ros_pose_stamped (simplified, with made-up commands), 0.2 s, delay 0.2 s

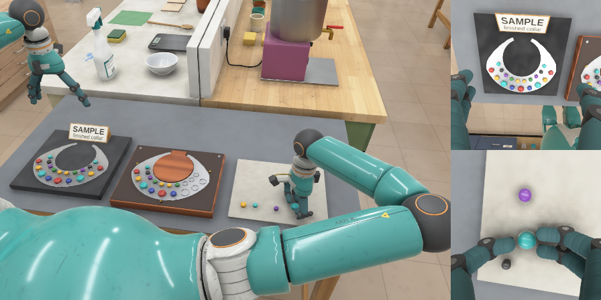R 402 -368 12, 0 0 -100, 96 29 0, 23, tips 0 -21 130, 12 19 130, -12 19 130. L 500 304 231, 0 0 -100, 0 -100 0, 126, tips 0 75 145, 12 -74 147, -12 -74 147. Base. Camera -206 -265 757, 73 11 -67, 15 -99 0
right_pose: {position: {x: 0.4023, y: -0.3683, z: 0.0117}, orientation: {x: 0.595, y: 0.804, z: 0.001, w: 0.000}}
right_gripper: {position: 0.0228}
right_thumb: {thumb_x: 0.0000, thumb_y: -0.0205, thumb_z: 0.1296}
right_index: {index_x: 0.0115, index_y: 0.0193, index_z: 0.1304}
right_middle: {middle_x: -0.0115, middle_y: 0.0194, middle_z: 0.1303}
left_pose: {position: {x: 0.4997, y: 0.3040, z: 0.2312}, orientation: {x: 1.000, y: 0.000, z: 0.000, w: 0.000}}
left_gripper: {position: 0.1261}
left_thumb: {thumb_x: 0.0000, thumb_y: 0.0751, thumb_z: 0.1454}
left_index: {index_x: 0.0115, index_y: -0.0740, index_z: 0.1466}
left_middle: {middle_x: -0.0115, middle_y: -0.0740, middle_z: 0.1466}
base: {forward: 0.0000, left: 0.0000, turn_left: 0.000}

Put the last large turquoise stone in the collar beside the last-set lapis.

right_pose: {position: {x: 0.4023, y: -0.3684, z: 0.0061}, orientation: {x: 0.595, y: 0.804, z: 0.001, w: 0.000}}
right_gripper: {position: 0.0152}
right_thumb: {thumb_x: 0.0000, thumb_y: -0.0163, thumb_z: 0.1292}
right_index: {index_x: 0.0115, index_y: 0.0152, index_z: 0.1302}
right_middle: {middle_x: -0.0115, middle_y: 0.0154, middle_z: 0.1302}
left_pose: {position: {x: 0.4997, y: 0.3040, z: 0.2313}, orientation: {x: 1.000, y: 0.000, z: 0.000, w: 0.000}}
base: {forward: 0.0002, left: 0.0001, turn_left: 0.000}
